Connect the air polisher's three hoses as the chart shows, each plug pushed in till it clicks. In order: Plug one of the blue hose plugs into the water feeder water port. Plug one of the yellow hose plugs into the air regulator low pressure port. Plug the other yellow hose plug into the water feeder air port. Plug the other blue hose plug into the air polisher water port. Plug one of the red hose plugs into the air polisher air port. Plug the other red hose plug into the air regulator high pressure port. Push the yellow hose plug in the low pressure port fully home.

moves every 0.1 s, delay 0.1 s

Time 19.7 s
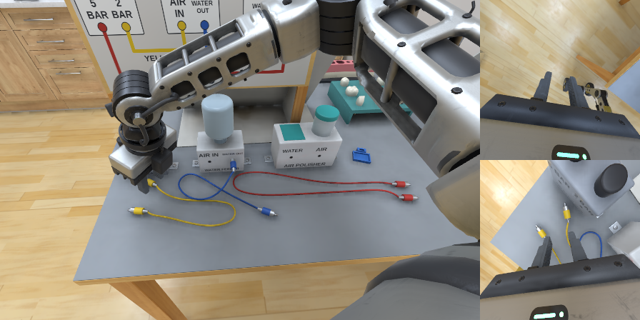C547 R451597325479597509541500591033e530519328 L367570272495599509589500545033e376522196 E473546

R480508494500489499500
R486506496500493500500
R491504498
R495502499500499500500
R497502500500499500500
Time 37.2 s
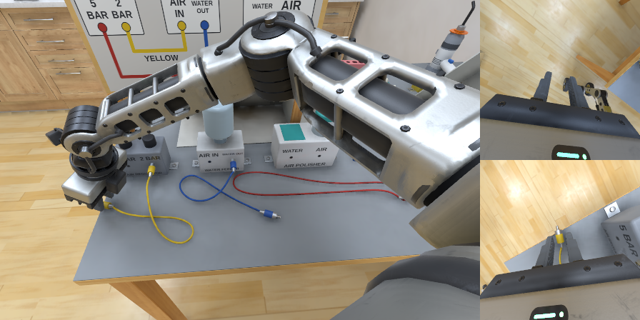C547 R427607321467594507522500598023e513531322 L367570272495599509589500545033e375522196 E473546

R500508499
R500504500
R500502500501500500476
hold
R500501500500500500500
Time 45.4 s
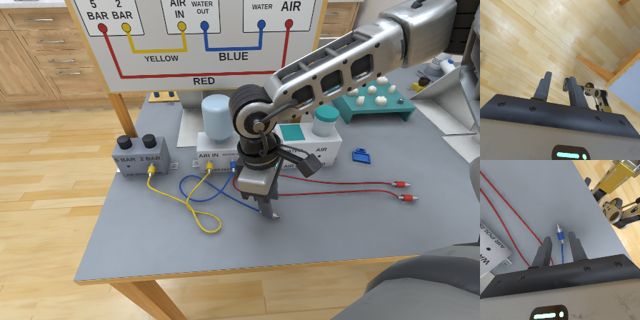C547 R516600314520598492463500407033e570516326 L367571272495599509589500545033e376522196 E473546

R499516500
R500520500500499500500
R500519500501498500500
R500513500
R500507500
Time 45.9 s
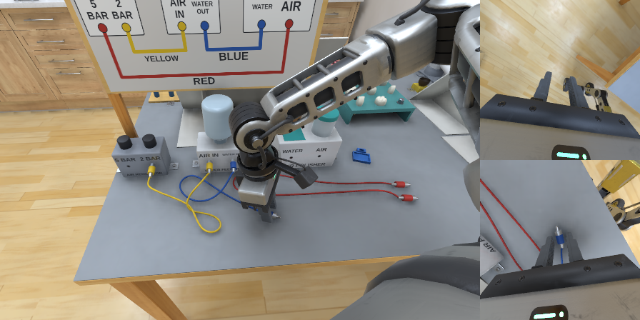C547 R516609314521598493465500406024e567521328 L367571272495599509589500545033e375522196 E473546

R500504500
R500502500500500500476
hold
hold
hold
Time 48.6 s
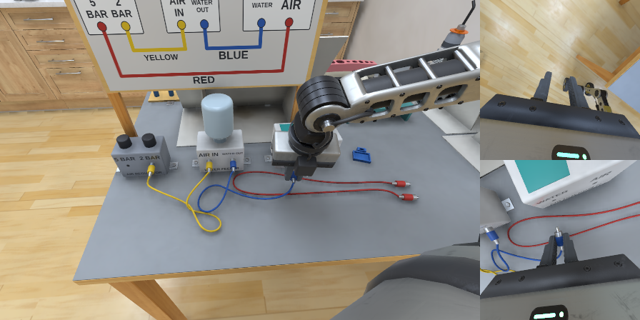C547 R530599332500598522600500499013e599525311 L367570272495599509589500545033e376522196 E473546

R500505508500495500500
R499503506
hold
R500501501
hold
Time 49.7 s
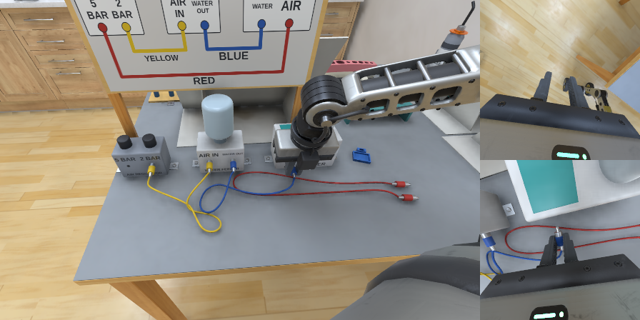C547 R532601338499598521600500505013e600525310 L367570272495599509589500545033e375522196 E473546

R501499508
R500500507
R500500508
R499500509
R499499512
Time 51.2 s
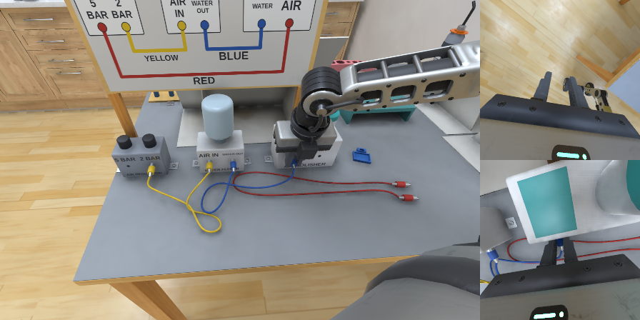C547 R532601344499598521600500506013e599525311 L367570272495600509589500545033e376522195 E473546

R500499497500500500520
hold
hold
hold
R502495498
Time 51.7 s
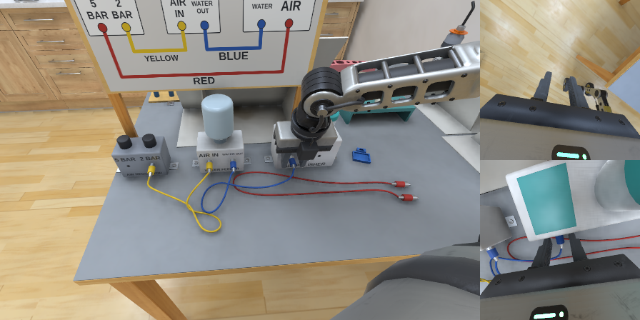C547 R532601343499598521600500506033e599525311 L367570272495599509589500545033e376522196 E473546

R504484493
R515479490500508500500
R532482489500519500500
R543489490500527500500
R543496493500531500500
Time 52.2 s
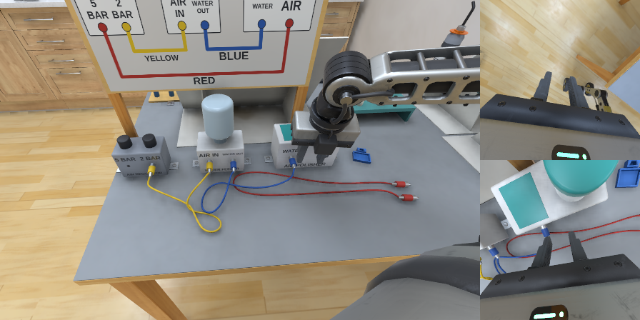C547 R545592338504598521598500481033e609528300 L367570272495599509589500545033e375522196 E473546

R539501496500532499500
R537503497500532499500
R536503497500533500500
R535503496500533500500
R534503497500532499500e508511481
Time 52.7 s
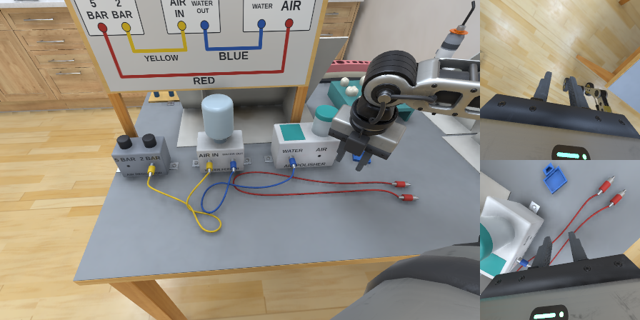C547 R565593336515598515568501427033e616533287 L367570272495599509589500545033e375522196 E473546

R534503497500532499500
R536504497500532500500
R538506496500532500500
R536507496500529499500
R532507497500523499500e504508484
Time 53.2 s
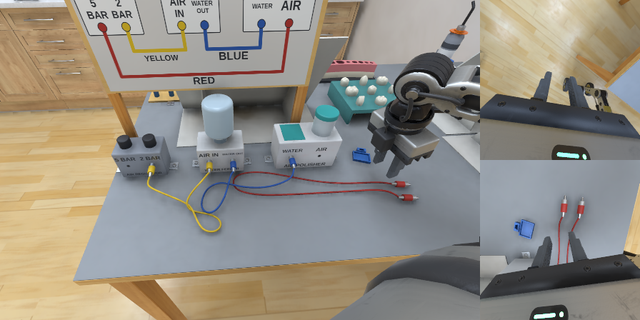C547 R585596334521598503515500401033e619538277 L367570272495599509589500545033e375522196 E473546

R526507498500516500500e502507488
R520507498500511500500e502504490
R514506498500507500500e501504493
R508505499500504500500
R505503500500502499500
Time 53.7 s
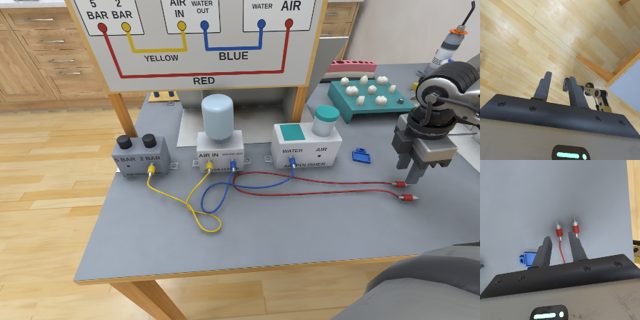C547 R595599333521598499494500400033e620541271 L367570272495600509589500545033e375522196 E473546

hold
R501500500500500500500
hold
hold
hold
R500508501500500500491
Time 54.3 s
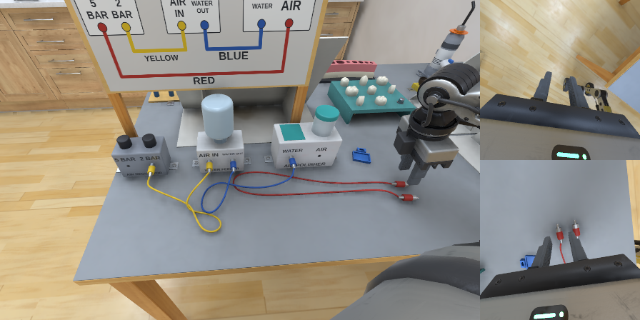C547 R596600333522598499494500400033e620541271 L367570272495599509589500545033e375522196 E473546

R500516501
R500520500
R500518501
R500513500
R500508500e500495503
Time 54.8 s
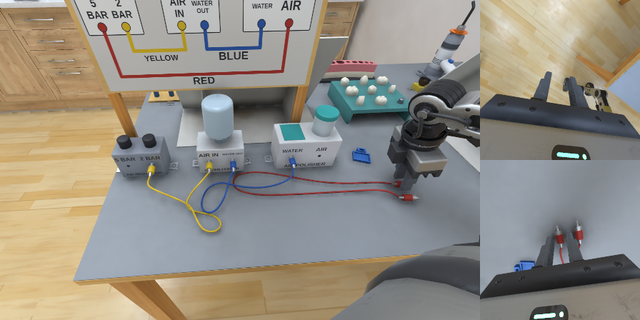C547 R596608333522598498493500400024e620539273 L367570272495599509589500545033e375522196 E473546

Re500496502
R500501500500500500476
hold
hold
hold
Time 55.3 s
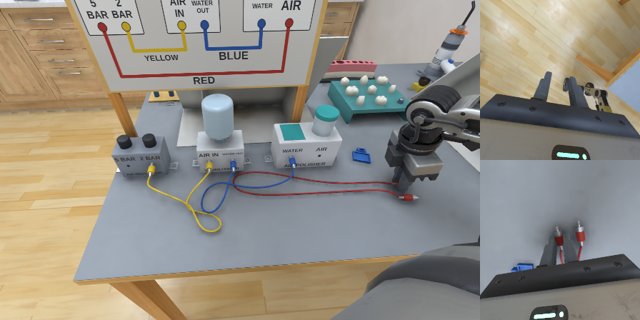C547 R596609333522598499494500400013e620538274 L367570272495599509589500545033e376522196 E473546

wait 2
R499488500500497500500
R496474499500492500500
R485470497500483500500
R474474496500474500500
R469482497500470500500
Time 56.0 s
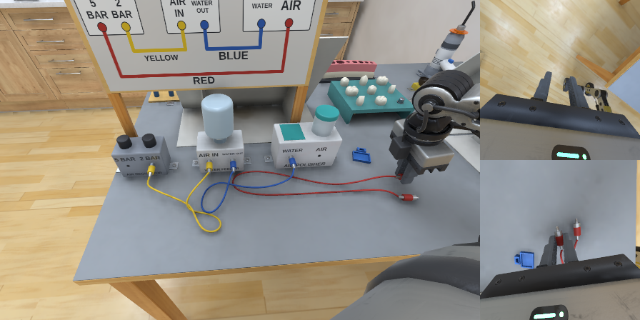C547 R591599332522598503513500401013e621538272 L367570272495599509589500545033e375522196 E473546

R468490496499469500500e499499506
R469496496499468500500e498499508
R469499497500468500500e498497509
R470500496500468500500e497498509
R470500496500468501500
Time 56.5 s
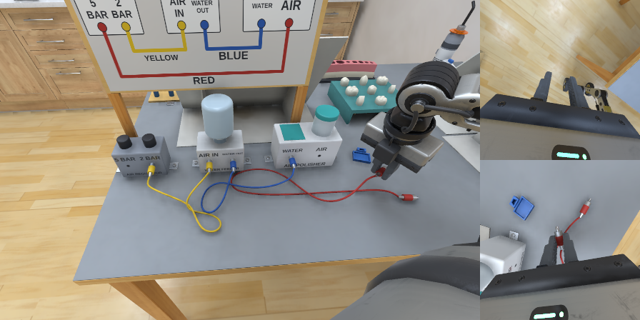C547 R574595330517597515567499426013e620537276 L367570272495600509589500545033e376522196 E473546

R470500496500469501500
R469500496500469500500
R466501499500469500500
R466503502500470500500
R470506506500474501500
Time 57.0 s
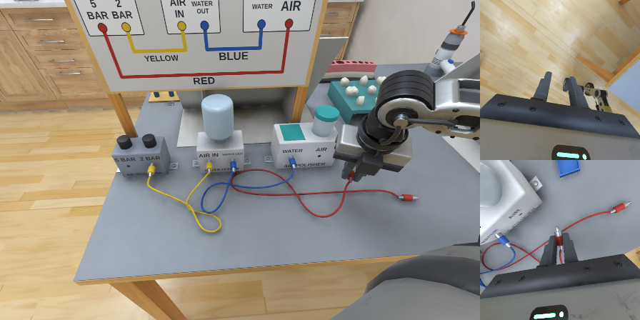C547 R556596329506598521597499477013e617533286 L367570272495599509589500545033e375522196 E473546

R477508511500480501500
R486509514500487500500
R494508514500493500500
R498506510500497500500
R499504507
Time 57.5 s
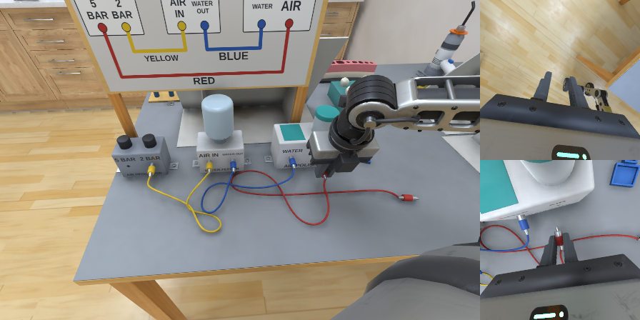C547 R548600335499598522600500506013e612531295 L367570272495599509589500545033e376522196 E473546

R500502504
hold
hold
R504500505
R507500510
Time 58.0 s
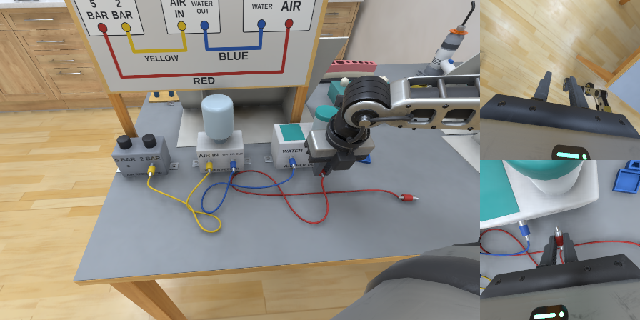C547 R548601337499598522600500506013e612531295 L367570272495599509589500545033e376522196 E473546

R506500511499500500500
R504500510
R501499509
R500499507
R500500508
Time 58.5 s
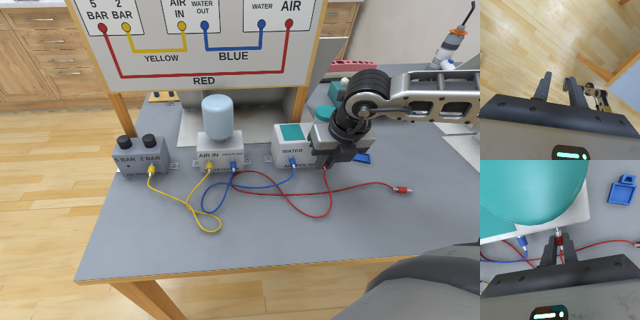C547 R550601342499598521600500506013e611531296 L367570272495599509589500545033e376522196 E473546

R500500510
R499500513
R499500515
R499500515
hold
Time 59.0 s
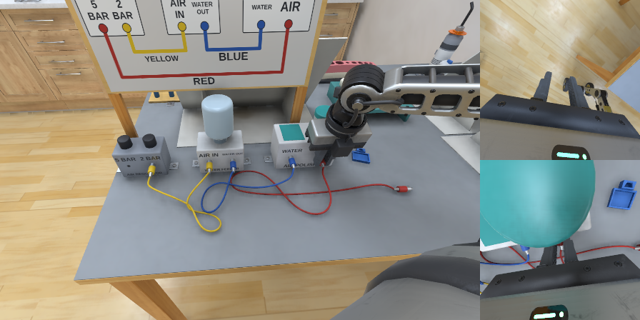C546 R550601346499598519600499506014e610530299 L367570272495599509589500545033e375522196 E473546

R500500507
R500500503
R500500500
R500500499
hold
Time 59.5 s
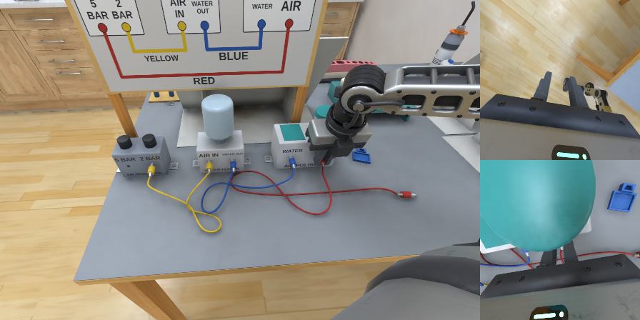C547 R550601345499598521600500506013e611530297 L367570272495600509589500545033e375522196 E473546

hold
hold
hold
hold
hold
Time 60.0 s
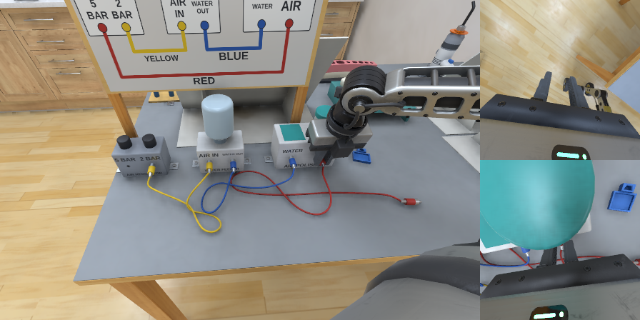C547 R550601345499598521600500506013e611530297 L367570272495599509589500545033e375522195 E473546

hold
hold
hold
hold
hold
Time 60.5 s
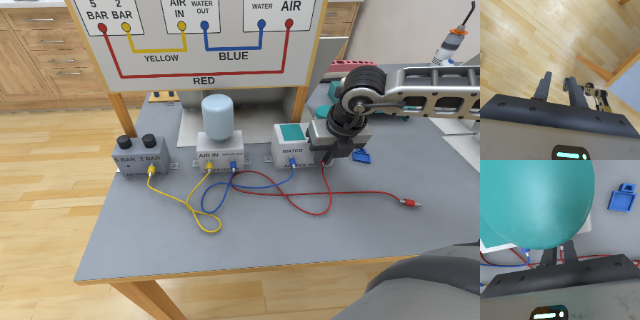C547 R550601345499598521600500506013e611530297 L367570272495599509589500545033e375522195 E473546

hold
hold
hold
hold
R500500499500500500519
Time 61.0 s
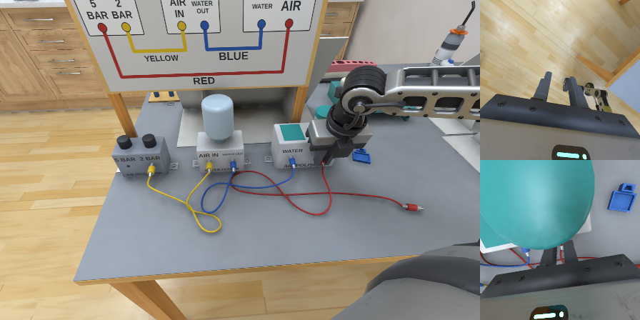C547 R550601345499598521600500506013e611530297 L367570272495600509589500545033e375522195 E473546

hold
hold
hold
R501496498
R504486494500501500500
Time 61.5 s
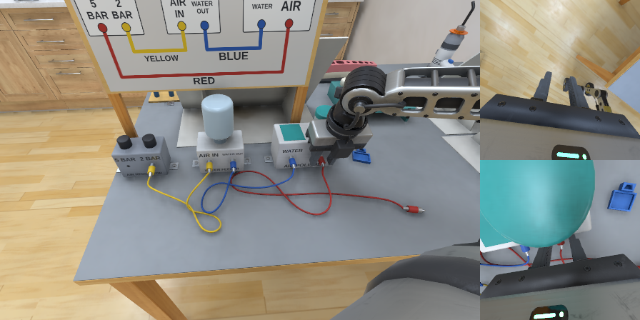C547 R550601345499598521600500506032e611531297 L367570272495599509589500545033e376522196 E473546

R511479490500507500500
R523482489500519500500
R532489491500529500500e513509474
R533495493500533500500e509509479
R530500495500533500500e506508484
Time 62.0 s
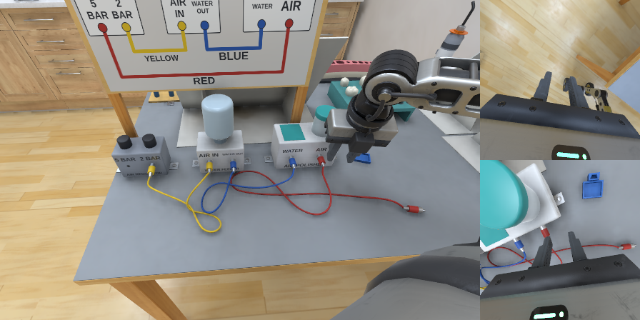C547 R561592340506598521596500474032e617533285 L367570272495600509589500545033e375522196 E473546

R527502497500533500500
R526503497500534500500
R526503497500534500500
R526503497500533500500
R526504497500533499500
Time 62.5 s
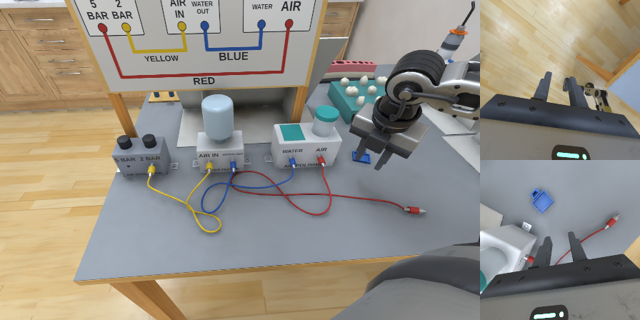C547 R576594337516598513561501421032e619536280 L367571272495599509589500545033e376522196 E473546

R526505497500534499500e502506493
R528506496500534500500
R528506496500531500500
R525507497500525500500
R520507498500519500500
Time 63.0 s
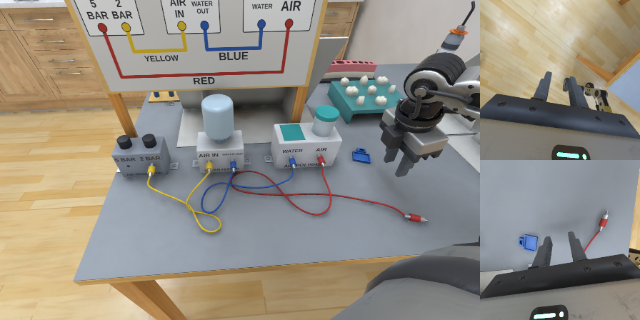C547 R591597335521598501504500400032e620538275 L367570272495599509589500545033e375522196 E473546

R516507498500514499500
R512506498500510499500
R508504499500506500500
R505502500
R502501500500501500500
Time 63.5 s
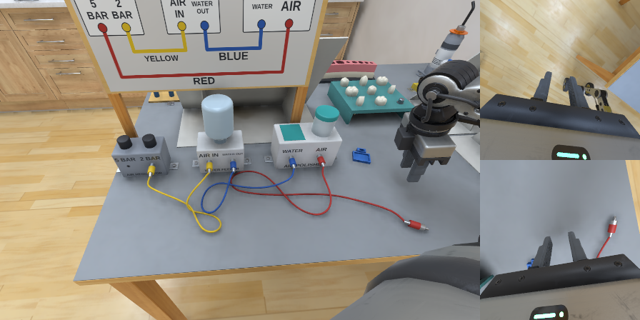C547 R598600334521598496483500401032e620538273 L367570272495599509589500545033e375522196 E473546

hold
R500500500
hold
hold
hold
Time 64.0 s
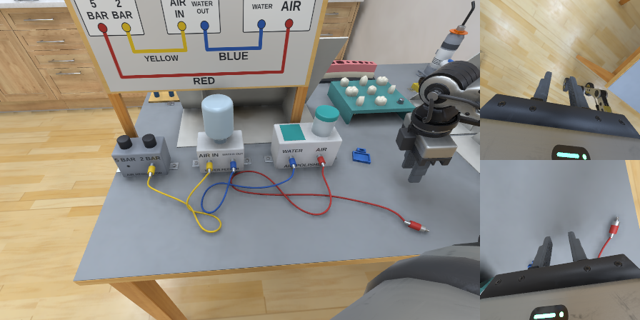C547 R598600334521598496483500402032e620538273 L367570272495599509589500545033e375522196 E473546

hold
hold
hold
hold
hold
